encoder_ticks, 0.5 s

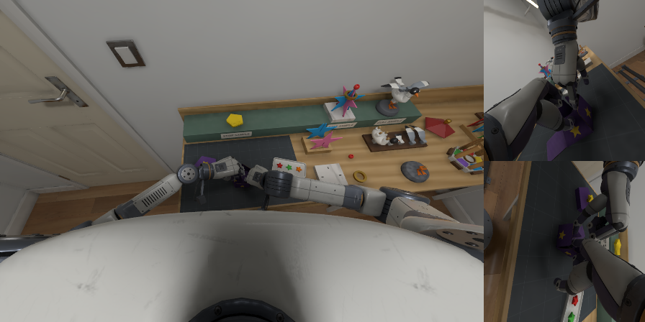R joints 27 38 -77 126 10 -76 13, 343 -81 29, 20 -36 -91, 48 85 -23, 40, tips 15 20 124, 25 109 121, 5 40 64, -10 37 58, -22 37 54. L joints 6 37 -46 109 84 -30 -60, 370 0 50, 15 -51 -85, -23 81 -53, 5, tips 15 -21 124, 21 -42 63, 5 -40 64, -10 -38 59, -21 -38 55. Torso joints 779. Base. Head 0 62. Camera 113 0 671, 46 0 -89, 0 -100 0
2358,2478,1170,3482,2161,1178,2193,40,15,20,124,25,109,121,5,40,64,-10,37,58,-22,37,54,2112,2467,1527,3291,2999,1704,1361,5,15,-21,124,21,-42,63,5,-40,64,-10,-38,59,-21,-38,55,779,0,0,2048,2048,2759

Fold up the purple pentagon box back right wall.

2361,2471,1166,3471,2168,1166,2187,40,15,20,124,29,110,121,5,40,65,-10,37,58,-22,37,55,2106,2454,1526,3256,3037,1708,1302,5,14,-21,125,21,-42,64,6,-40,64,-10,-38,59,-21,-38,55,778,0,0,2048,2047,2759
